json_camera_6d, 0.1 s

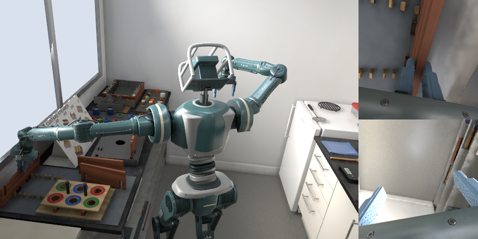R 269 -151 1866, -6 89 44, -94 9 -32, 110. L -769 244 1501, -33 84 44, -94 -35 -6, 13. Base. Camera 1838, 6 -90 -44
{"right": {"position": [0.269, -0.151, 1.866], "rotation": [0.329, 0.437, -0.837, -0.942, 0.091, -0.322], "gripper": 0.110}, "left": {"position": [-0.769, 0.244, 1.501], "rotation": [-0.104, 0.428, -0.898, -0.937, -0.346, -0.057], "gripper": 0.013}, "base": [0.000, 0.000, 0.000]}

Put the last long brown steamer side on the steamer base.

{"right": {"position": [0.269, -0.151, 1.866], "rotation": [0.329, 0.436, -0.838, -0.942, 0.092, -0.322], "gripper": 0.110}, "left": {"position": [-0.770, 0.240, 1.500], "rotation": [-0.106, 0.425, -0.899, -0.930, -0.362, -0.061], "gripper": 0.000}, "base": [0.000, 0.000, 0.000]}
